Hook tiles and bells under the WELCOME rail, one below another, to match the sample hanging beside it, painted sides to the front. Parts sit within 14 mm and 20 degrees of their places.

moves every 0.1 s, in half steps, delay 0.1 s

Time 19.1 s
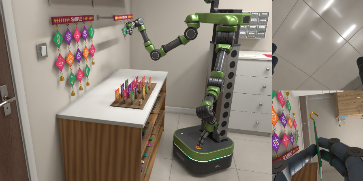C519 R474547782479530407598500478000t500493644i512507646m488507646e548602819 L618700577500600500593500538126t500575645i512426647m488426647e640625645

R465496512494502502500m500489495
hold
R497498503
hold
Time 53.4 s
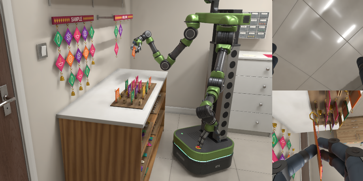C519 R495590798481553417597500478000t500492644i512507646m488507646e573627820 L618700577500600500593500538126t500575645i512426647m488426647e640625645

R418466595463502509500
R413474573465502509500
R411482556470502508500
R422488536475502508500
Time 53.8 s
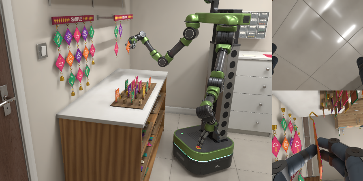C519 R480585812479534408598500478000t500492644i512507646m488507646e568621829 L618700577500600500593500538126t500575645i512426647m488426647e640625645

R439494521481502506500
R464496510
hold
hold
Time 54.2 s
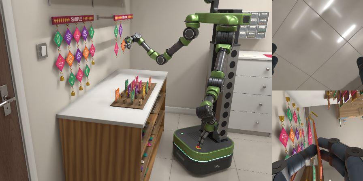C519 R472584814478526406597500477000t500492644i512507646m488507646e565617830 L617700577500600500593500538126t500575645i512426647m488426647e640625645

hold
R503500500
hold
Rt500509496
hold
R504498499
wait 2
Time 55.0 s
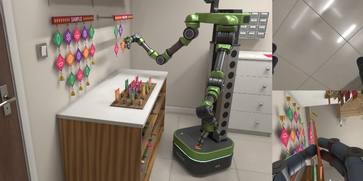C519 R472584814478526406597500477000t500492644i512507646m488507646e565618830 L618700577500600500593500538126t500575645i512426647m488426647e640625645

hold
R491500502497488497500
R480502504496478493500t500509497m500491496
R471502506496478493500
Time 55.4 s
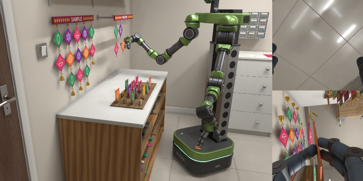C519 R471584814483525405598498482000t500492644i512507646m488507646e563615831 L618700577500600500593500538126t500575645i512426647m488426647e640625645

R470502508
R478506506
R487508503
R493512501
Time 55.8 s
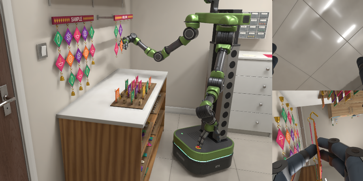C519 R467585815489525404599496488000t500492645i512507646m488507646e559610833 L617700577500600500593500538126t500575645i512426647m488426647e640625645

R493512501
hold
R498504501
hold
